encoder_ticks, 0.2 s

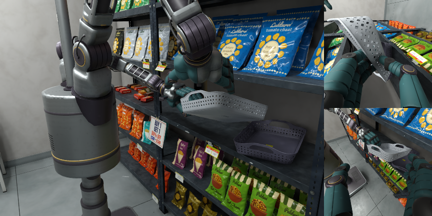R joints 70 11 -11 112 41 85 -65, 323 -550 1336, 56 65 -51, 78 -63 5, 202, tips 0 -119 232, 37 116 235, 0 116 235, -37 116 235. L joints 46 88 53 123 25 -9 -139, 561 -247 1117, 22 -92 -32, -2 32 -95, 0, tips 0 18 229, 37 -11 234, 0 -10 234, -37 -8 235. Torso joints 308. Camera -277 -1277 1518, 49 82 -29, 85 -52 -4
2846,2172,1926,3322,2511,3016,1311,202,0,-119,232,37,116,235,0,116,235,-37,116,235,2571,3045,2655,3446,2330,1943,467,0,0,18,229,37,-11,234,0,-10,234,-37,-8,235,308

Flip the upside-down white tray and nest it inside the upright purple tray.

2846,2172,1926,3321,2511,3018,1311,202,0,-119,232,37,116,235,0,116,235,-37,116,235,2555,3125,2704,3441,2293,1782,427,0,0,2,223,37,2,228,0,1,229,-37,4,230,308
